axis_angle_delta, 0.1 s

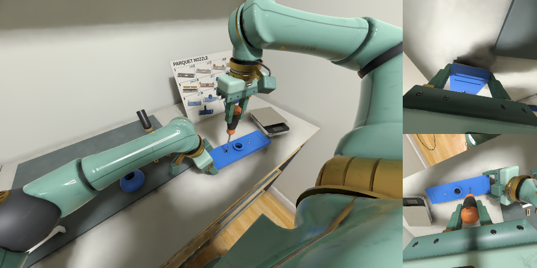R 385 -317 212, 1 -1 -100, 14 99 -1, 31. L 399 -241 26, -7 -43 -90, 99 -15 0, 79. Base. Head -37 44. Camera 188 -49 449, 57 -43 -70, -60 -80 0

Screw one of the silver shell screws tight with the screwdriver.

right position: 0.1 0.1 -0.4; rotation: 0.00 -0.02 -1.00 28.6; gripper: 2.2
left position: 0.0 0.0 -0.1; rotation: -0.21 0.59 -0.78 0.1; gripper: 6.9
base: 0.0 0.0 0.0
